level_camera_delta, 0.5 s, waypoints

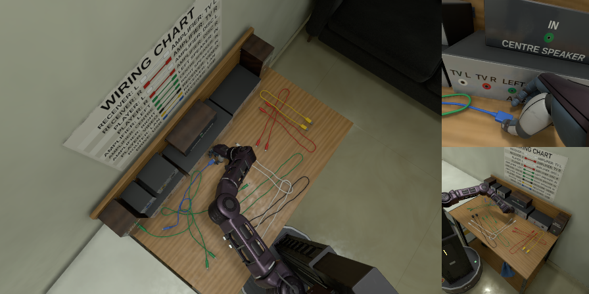R -39 1207 245, -39 87 -31, -62 0 79, 14, tips 12 21 104, 13 58 105, 5 37 62, -8 34 55, -18 33 50. Base. Camera 1240, 0 97 24, 100 0 0

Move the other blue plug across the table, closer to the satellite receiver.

R493524497500494500499t500500500i500500500m500500499r500500499l500500499 B500500500
